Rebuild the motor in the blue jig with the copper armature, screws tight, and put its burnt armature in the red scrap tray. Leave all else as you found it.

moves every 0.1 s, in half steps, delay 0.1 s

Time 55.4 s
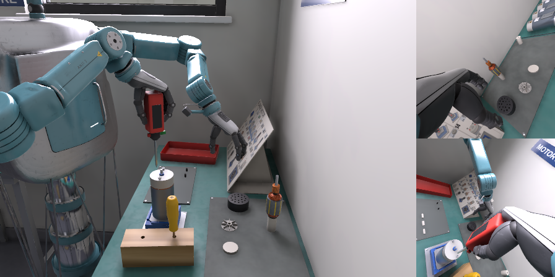C523 R465566436503600503583496555036t515519624i524570626m506570625e413546361 L516606469500600500410500543079t515498625i524405626m506404625e481533548

R490498463500462500500
R491498465500462500500 L497500497
R491498465500462500500 L480492489
R491500465500462500500 L457482477
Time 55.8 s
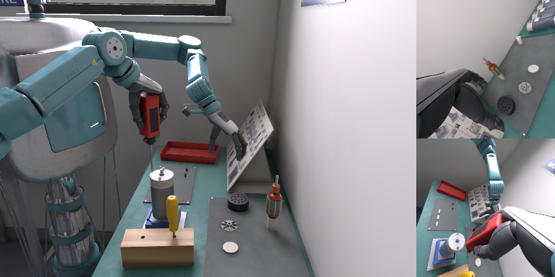C523 R463566428502600505564495577036t515519624i524570626m506570625e406547355 L516606469500600500410500543085t515503625i524403626m506403625e481534548

R490504463500462500500 L433472461500498500500
R490508463498462501500 L416468451500496500500
R493512464498462501500 L407474446500490500500e520500439
R491520465500462500500 L405484445501482502500e522508419
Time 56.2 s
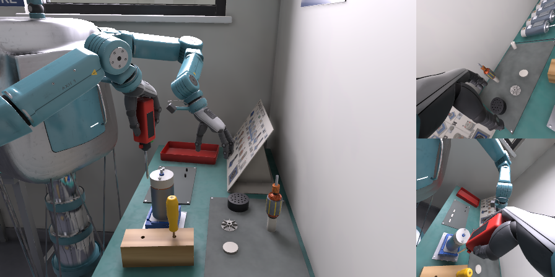C523 R461567420501600505540495592036t515519624i524570626m506570625e403547353 L503601461500600500409500542085t515503625i524403626m506403625e483534543

R491532465500464500500 L404498443501474502500e518520396
R491548465500464500500 L404508443500468500500e510536382
R491570469500466500500 L408512448502466499500e498540374
R491590473498470501500 L417512453502468499500e488538381
